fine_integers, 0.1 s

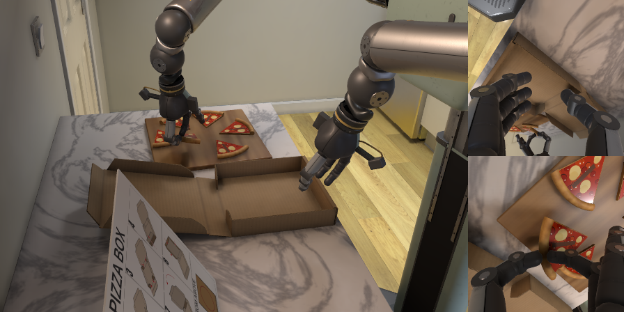R 588 -283 81, -13 -16 -98, -62 -76 20, 4, tips 0 -14 129, 23 88 140, 0 8 130, -23 85 142. L 401 70 144, 20 -29 -93, 86 51 3, 40, tips 0 30 145, 23 -28 147, 0 -28 146, -23 -28 147. Base. Camera 821 768 667, -29 -81 -51, -94 33 1
58805,-28330,8060,27805,-9850,-1016,450,0,-1377,12896,2303,8842,14045,0,843,13017,-2303,8482,14204,40141,7035,14396,13971,24295,-2236,3991,0,2997,14540,2303,-2829,14692,0,-2764,14650,-2303,-2778,14671,0,0,0

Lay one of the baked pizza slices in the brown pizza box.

57864,-25195,9877,27183,-11964,-949,0,0,-950,12675,2303,8922,14012,0,159,12591,-2303,8141,14402,40074,7018,14420,13970,24290,-2234,4017,0,2953,14532,2303,-2798,14686,0,-2819,14664,-2303,-2810,14698,-9,11,1
